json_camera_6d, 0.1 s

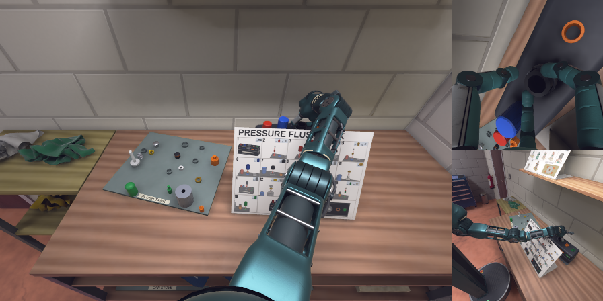R 301 -120 800, -1 26 97, 1 97 -26, 37, tips 0 -23 150, 25 15 152, -25 14 152. Base. Camera 651, 0 -71 -70
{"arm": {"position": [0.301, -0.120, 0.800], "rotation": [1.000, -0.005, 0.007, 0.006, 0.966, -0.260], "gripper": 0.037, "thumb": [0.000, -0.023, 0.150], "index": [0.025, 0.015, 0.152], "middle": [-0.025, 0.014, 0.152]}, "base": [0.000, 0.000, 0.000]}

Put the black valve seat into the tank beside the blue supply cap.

{"arm": {"position": [0.301, -0.117, 0.804], "rotation": [1.000, -0.004, 0.008, 0.006, 0.966, -0.258], "gripper": 0.022, "thumb": [0.000, -0.023, 0.150], "index": [0.018, 0.011, 0.149], "middle": [-0.018, 0.010, 0.149]}, "base": [0.000, 0.000, 0.000]}
